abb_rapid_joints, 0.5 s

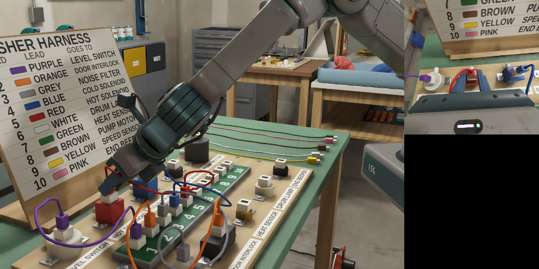R joints -16 51 7 78 113 -42 100, 771 125 86, 59 -37 -72, -53 -85 1, 27. Torso joints 524. Base. Camera 672 871 417, -9 -95 -30, -100 9 0
MoveAbsJ [-15.6,51.1,6.9,77.5,112.6,-41.8,99.5], vmax, fine, tool0;
g_MoveTo 26.8;
Set_torso [524.0];
Set_base [0.0,0.0,0.0];

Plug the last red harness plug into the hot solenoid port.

MoveAbsJ [-16.0,48.7,7.4,79.3,113.2,-42.8,99.2], vmax, fine, tool0;
Set_base [-0.1,0.0,0.0];
